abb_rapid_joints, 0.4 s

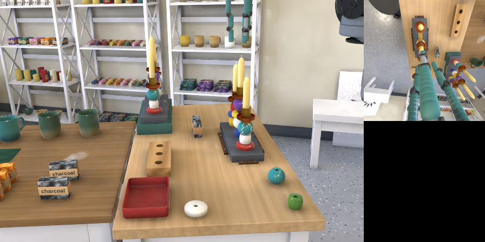R joints -36 47 32 76 -24 85 142, 594 12 358, 0 1 -100, -4 100 1, 43. Torso joints 873. Base. Camera -155 914 519, 71 -61 -35, -66 -75 -3
MoveAbsJ [-36.1,47.5,32.3,76.2,-24.3,85.1,141.9], vmax, fine, tool0;
g_MoveTo 42.8;
Set_torso [872.9];
Set_base [0.0,0.0,0.0];

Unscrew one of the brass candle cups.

MoveAbsJ [-37.1,49.4,34.0,77.8,-22.7,80.8,143.0], vmax, fine, tool0;
Set_base [-0.1,0.2,0.0];
